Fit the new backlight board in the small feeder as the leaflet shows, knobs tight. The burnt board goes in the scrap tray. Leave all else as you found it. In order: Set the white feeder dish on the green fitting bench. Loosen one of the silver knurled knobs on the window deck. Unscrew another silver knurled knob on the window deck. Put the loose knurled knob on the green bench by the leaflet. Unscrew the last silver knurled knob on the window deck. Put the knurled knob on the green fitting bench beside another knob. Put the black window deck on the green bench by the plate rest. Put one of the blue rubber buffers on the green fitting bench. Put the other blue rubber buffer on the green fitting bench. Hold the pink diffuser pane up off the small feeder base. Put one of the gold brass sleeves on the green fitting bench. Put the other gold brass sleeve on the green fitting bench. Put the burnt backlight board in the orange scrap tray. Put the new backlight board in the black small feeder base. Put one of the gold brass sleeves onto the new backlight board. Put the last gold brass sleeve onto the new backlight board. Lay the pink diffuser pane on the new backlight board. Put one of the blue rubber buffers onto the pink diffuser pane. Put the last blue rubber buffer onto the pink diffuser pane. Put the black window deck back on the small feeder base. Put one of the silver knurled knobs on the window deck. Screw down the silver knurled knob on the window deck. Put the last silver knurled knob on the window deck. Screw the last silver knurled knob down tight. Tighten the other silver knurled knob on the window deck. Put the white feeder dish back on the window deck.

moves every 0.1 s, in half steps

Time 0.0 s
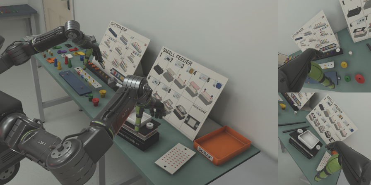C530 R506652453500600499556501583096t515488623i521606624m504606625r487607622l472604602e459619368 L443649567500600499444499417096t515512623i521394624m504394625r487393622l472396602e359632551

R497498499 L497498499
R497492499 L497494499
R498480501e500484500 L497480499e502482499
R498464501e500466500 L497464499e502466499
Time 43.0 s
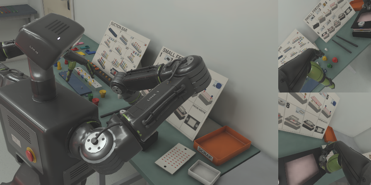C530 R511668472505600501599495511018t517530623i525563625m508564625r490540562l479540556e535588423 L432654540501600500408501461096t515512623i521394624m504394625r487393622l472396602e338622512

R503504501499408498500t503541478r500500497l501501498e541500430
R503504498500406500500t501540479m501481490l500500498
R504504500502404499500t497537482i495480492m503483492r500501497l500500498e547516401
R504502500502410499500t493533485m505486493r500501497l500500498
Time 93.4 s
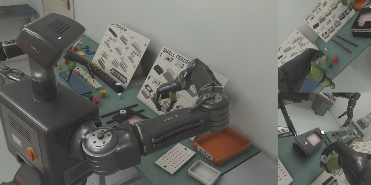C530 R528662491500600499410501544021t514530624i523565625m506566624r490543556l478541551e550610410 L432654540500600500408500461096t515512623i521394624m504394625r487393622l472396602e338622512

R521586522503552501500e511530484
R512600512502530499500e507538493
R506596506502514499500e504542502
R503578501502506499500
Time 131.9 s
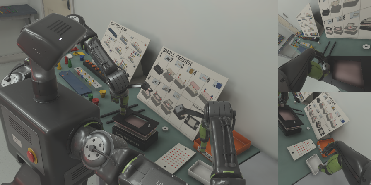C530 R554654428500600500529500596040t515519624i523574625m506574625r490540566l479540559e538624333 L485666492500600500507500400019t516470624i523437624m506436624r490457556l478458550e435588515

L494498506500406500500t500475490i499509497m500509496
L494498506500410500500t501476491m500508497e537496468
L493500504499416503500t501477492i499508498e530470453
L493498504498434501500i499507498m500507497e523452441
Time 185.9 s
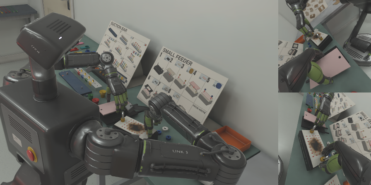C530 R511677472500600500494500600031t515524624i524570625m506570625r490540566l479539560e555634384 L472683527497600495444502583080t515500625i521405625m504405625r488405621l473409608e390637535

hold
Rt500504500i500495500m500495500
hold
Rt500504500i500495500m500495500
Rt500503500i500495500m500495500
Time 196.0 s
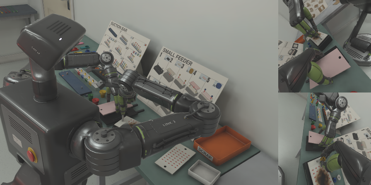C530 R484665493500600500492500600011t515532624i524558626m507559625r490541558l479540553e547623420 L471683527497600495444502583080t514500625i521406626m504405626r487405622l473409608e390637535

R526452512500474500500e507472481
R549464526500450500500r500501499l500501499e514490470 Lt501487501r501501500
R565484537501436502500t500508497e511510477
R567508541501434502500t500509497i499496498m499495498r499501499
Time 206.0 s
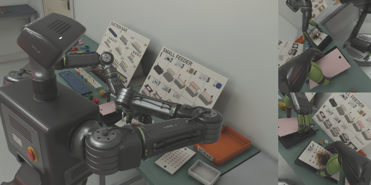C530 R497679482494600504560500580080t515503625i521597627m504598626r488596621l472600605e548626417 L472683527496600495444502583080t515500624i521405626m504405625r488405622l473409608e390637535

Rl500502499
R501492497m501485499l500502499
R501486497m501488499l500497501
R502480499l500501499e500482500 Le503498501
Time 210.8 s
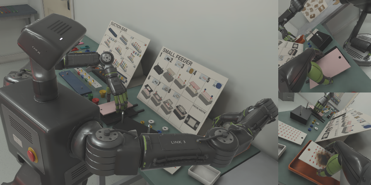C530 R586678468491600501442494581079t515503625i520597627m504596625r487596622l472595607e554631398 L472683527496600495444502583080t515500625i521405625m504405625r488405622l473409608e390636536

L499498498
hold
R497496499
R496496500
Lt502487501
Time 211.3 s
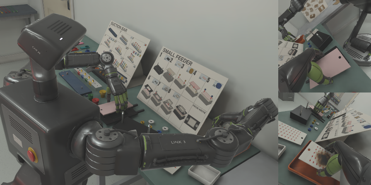C530 R586678468491600500442494581079t515503625i520597627m504596625r487596622l472595607e554631398 L472683527496600495444502583080t515500625i521405625m504405625r488405622l473409608e390637536

hold
R496496498
hold
R498500497498500501500 Lt499487501i499507501
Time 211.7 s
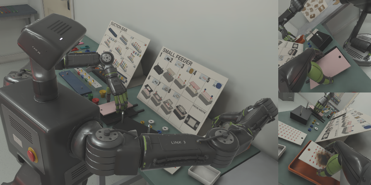C530 R585678468491600500442494581079t515503625i520597627m504596625r487596622l472595607e554631398 L472683527496600495444502583080t516499625i521405625m504405625r488405622l473409608e390637536

R500510496496500500500
R499520494496500500500
R498530497496500500500
R498536497
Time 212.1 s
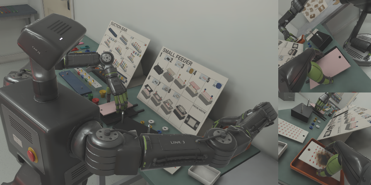C530 R586683467490599497442497581079t515503625i520597627m504596625r487596622l472595607e554633400 L472683527496600495444502583080t516499625i521405625m504405625r488405622l473409608e390637536

R497534499
R497526499
R497518499
R497512499
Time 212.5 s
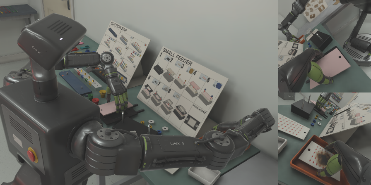C530 R586689467490599497442497581079t515503625i520597627m504596625r487596622l472595607e553636401 L472683527496600495444502583080t516499625i521405625m504405625r488405622l473409608e390637536

Lt498488500m499504500
hold
hold
hold
Rt499517500i500493501m500494500r501496500
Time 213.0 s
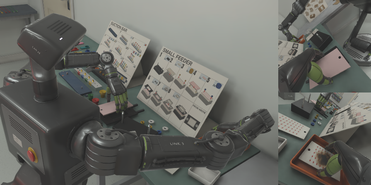C530 R586690467490599497442497581079t515503625i520597627m504596625r487595622l472595607e553636401 L472683527496600495444502583080t514500624i521405625m503405625r488405622l473409608e390637536

Rt500502500i500499500m500499500r500499500
Rt500498500i500502499m500502500r500502500l500502500
Rt500497500i500503499m500503500r500503500l500503499
Rm500503500r500503500 Lt501487501i501506501m501504501
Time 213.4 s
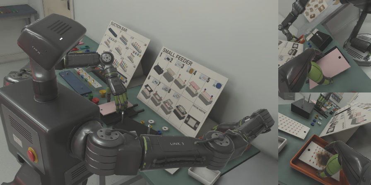C530 R586690467490599497442497581084t515499625i520598626m504598625r488597622l472596607e553636401 L472683527496600495444502583080t514500624i520405625m503405625r488405622l473409608e390637536

Ri500501500
Rt500496500i500499501r500502500l500505497
Ri500496501l500506497
R498490497i500496500
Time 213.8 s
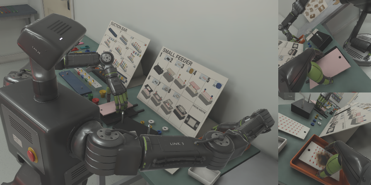C530 R586690467490599497442497581088t515495625i520598627m504599625r488600622l472599605e553636401 L472683527496600495444502583080t515500625i521405625m504405626r488405622l473409608e390637536

R498476497i500500499
R499460498i500502499
R497444499
R496428498
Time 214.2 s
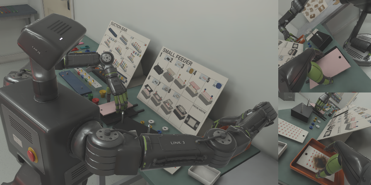C530 R586680467490599497442497581086t515495625i520592628m504599625r488600622l472603603e554633400 L472683527496600495444502583080t515500625i521405625m504405626r488405622l473409608e390637536

R490414495500498500500i501506498l500499500e505460492
R478408490t500499500i501507498l500498501e509454476
R457408484500496500500i501507498l500498501e509464454
R435430474499492498500i500506498e508480441
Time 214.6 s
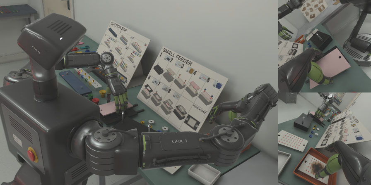C530 R579662465491600497440497580088t515494625i521594628m504599625r488600622l472601604e555625393 L472683527496600495444502583080t515500625i521405625m504405626r488405622l473409608e390637536

R415456468499490498500i500506498
R400484463499488498500
R394496462499488498500
R395500464500488500500
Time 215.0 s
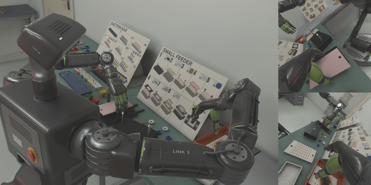C530 R559658457494600496433499574089t515494625i521595627m504599625r488600622l472601604e555625377 L472683527496600495444502583080t515500625i521405625m504405626r488405622l473409608e390636536

R395504464500488500500
R404520466500488500500e493504455
R418548471500490500500e492510460
R441574480500492500500e493522469
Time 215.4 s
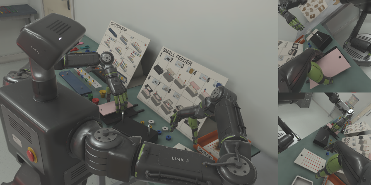C530 R540666451495600495427500569089t515494625i521595627m504599625r488600622l472601604e554626366 L472683527496600495444502583080t515500625i521405625m504405626r488405622l473409608e390636536

R465586489e495526484
R482578494
R493558497
R496534498
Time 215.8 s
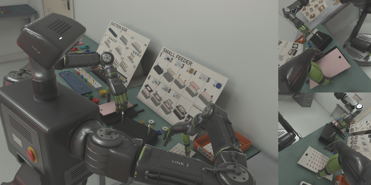C530 R537681450495600495427500568089t515494625i521595627m504599625r488600622l472601604e553631364 L472683527496600495444502583080t515500625i521405625m504405626r488405622l473409608e390636536

R497512499
hold
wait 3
R500498500
hold
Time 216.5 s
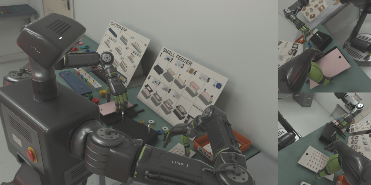C530 R536682450495600495427500568089t515494625i521595627m504599625r488600622l472601604e553632364 L472683527496600495444502583080t515500625i521405625m504405626r488405622l473409608e390636536

hold
hold
R500510500t500496499i500508498m500504500r500504500l500502499
R501522502
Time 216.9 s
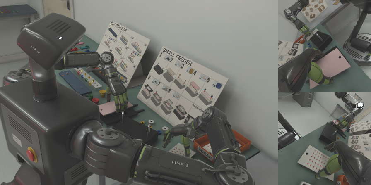C530 R537683450495600495427500568094t515492624i521599626m504602625r487603622l472602604e553632364 L472683527496600495444502583080t515500625i521405625m504405626r488405622l473409608e390636536

R501532502
R501534502
R499532498m500501500
R499524498
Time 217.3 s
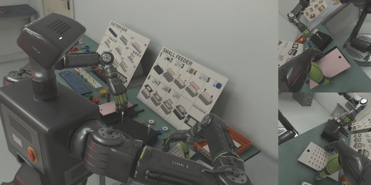C530 R537691450495600495426500568096t515490624i521603625m504604625r487604622l472602603e553635365 L472683527496600495444502583080t515500625i521405625m504405626r488405622l473409608e390636536

R499512498
hold
hold
Rt500507501i500496500m500495500r500495500l500499501
hold
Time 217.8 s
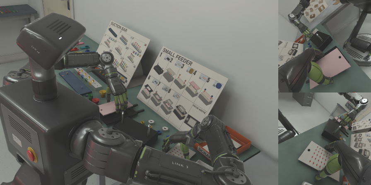C530 R537691450495600495426499568096t515492624i521602625m504603625r488603622l472602603e553635365 L472683527496600495444502583080t515500625i521405625m504405626r488405622l473409608e390636536

Ri500495500m500495500r500495500l500498501
Rt500504500i500495500m500494501r500495500l500496502
Rt500504500i500495500r500495500l500495502 Li499507501
Rt500504500i500495500m500494501r500495500l500495502
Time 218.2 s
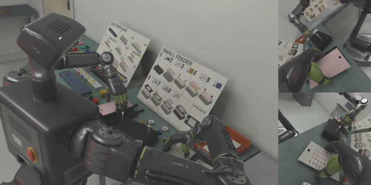C530 R537691450495600495426499568085t515498625i521595625m504599625r488596622l472596607e553635365 L472683527496600495444502583080t515500625i521405625m504405626r488405622l473409608e390636536

Rt500499500i501500500m500495500r500495500l500495502
Ri500501500m500495500r500499500l500494501
Rm500495500r500501500l500495501
Rm500494500l500498500
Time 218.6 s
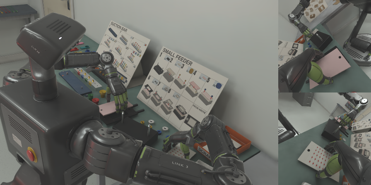C530 R537691450494600496426499568085t515496624i521595625m504596625r488594622l473585610e553635365 L472683527496600495444502583080t515500625i521405626m504405626r488405622l473409608e390636536

Rl499501499
Rm500494500l499503498
Rt500506501i500496501m500498501r500499500l499508498
Rt501519501i500490501m500495500r500498500
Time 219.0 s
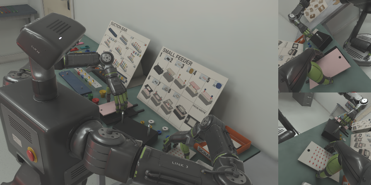C530 R537691450495600495426499568083t515497625i521594625m504594625r488594622l473584611e553635365 L472683527496600495444502583080t515500625i521405626m504405626r488405622l473409608e390636536

Rt501531500i500484501m500492500r500496500
Rt501533499i500483500m500490500r500495500
Rt501533499i500482500m500489500
Rr500495500
hold
R499500498r500495501
R499498498
R499494498
R499486498
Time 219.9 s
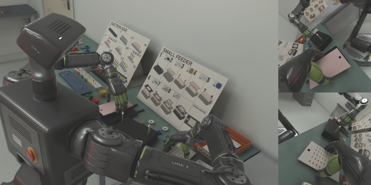C530 R537691450495600495426499568078t516500625i521593626m504593625r487593622l473590609e553635365 L472683527496600495444502583080t515500625i521405626m504405626r488405622l473409608e390636536

R499476498
R497458499
R496436500
R492416503500506500500e503470501
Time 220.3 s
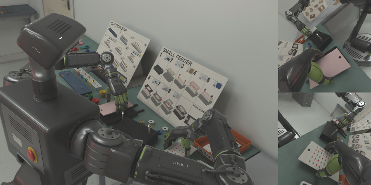C530 R537685450495600495427499568078t516500625i521593626m504593625r487593622l473590609e553633364 L472683527496600495444502583080t515500625i521405626m504405626r488405622l473409608e390636536

R488400507500512500500e504460502
R476398517500528500500
R457408529500548500500
R445430541500562500500t499533498r501496500
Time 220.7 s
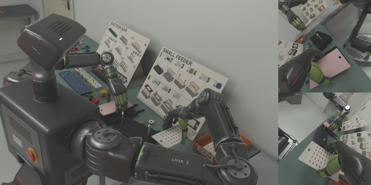C530 R532663454494600496442500582078t516500625i521593626m504593625r487593622l473590609e553625364 L472683527496600495444502583080t515500625i521405626m504405626r488405622l473409608e390637536

R443466545498568501500
R443490545498568501500
R442498543500568500500
R440498544500568500500
